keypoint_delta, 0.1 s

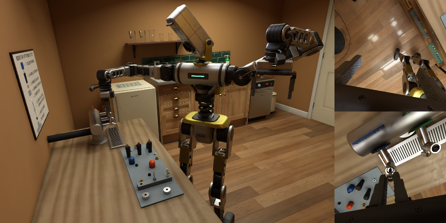R -373 400 1183, 0 100 0, -11 0 99, 14. L 373 218 747, 0 100 0, -87 0 49, 110. Base. Camera 641, -2 34 94, 100 5 0

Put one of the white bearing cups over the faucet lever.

R500504500500501505501501496 L500500500 B500500500
